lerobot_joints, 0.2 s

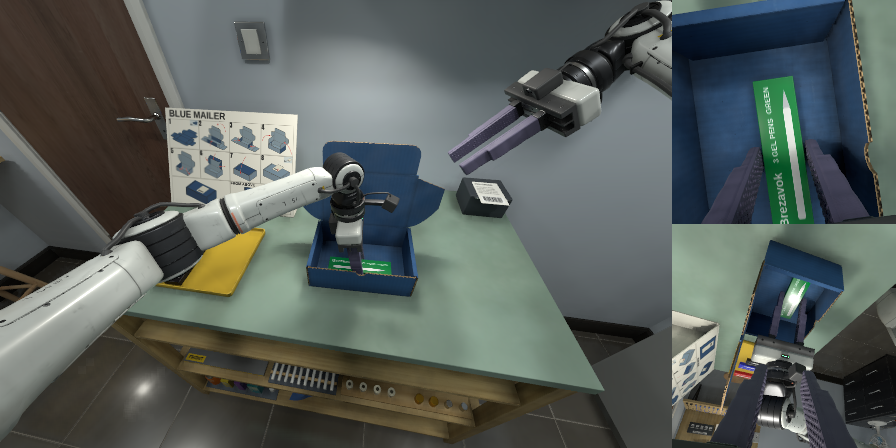R joints 101 18 -90 21 -40 107 90, 589 -142 1112, -19 71 -67, -97 -26 0, 36. L joints 70 14 -71 71 -108 88 -34, 536 24 840, 1 -17 -99, -100 -6 0, 46. Torso joints 344. Base. Head 10 42. Camera 152 14 1319, 73 13 -67, 17 -98 0
{"right_j1.pos": 101.4, "right_j2.pos": 18.4, "right_j3.pos": -90.4, "right_j4.pos": 21.1, "right_j5.pos": -40.1, "right_j6.pos": 106.7, "right_j7.pos": 90.3, "right_grip.pos": 28, "left_j1.pos": 69.7, "left_j2.pos": 13.6, "left_j3.pos": -70.5, "left_j4.pos": 71.3, "left_j5.pos": -107.9, "left_j6.pos": 88.3, "left_j7.pos": -33.6, "left_grip.pos": 36, "t1.pos": 343.6, "forward.pos": 0.0, "left.pos": 0.0, "turn_left.pos": 0.0, "pan.pos": 9.9, "tilt.pos": 42.1}

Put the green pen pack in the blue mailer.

{"right_j1.pos": 101.4, "right_j2.pos": 18.4, "right_j3.pos": -90.4, "right_j4.pos": 21.1, "right_j5.pos": -40.1, "right_j6.pos": 106.7, "right_j7.pos": 90.3, "right_grip.pos": 28, "left_j1.pos": 69.7, "left_j2.pos": 13.6, "left_j3.pos": -70.6, "left_j4.pos": 71.3, "left_j5.pos": -107.9, "left_j6.pos": 88.4, "left_j7.pos": -33.6, "left_grip.pos": 42, "t1.pos": 343.6, "forward.pos": 0.0, "left.pos": -0.1, "turn_left.pos": 0.0, "pan.pos": 10.0, "tilt.pos": 42.1}
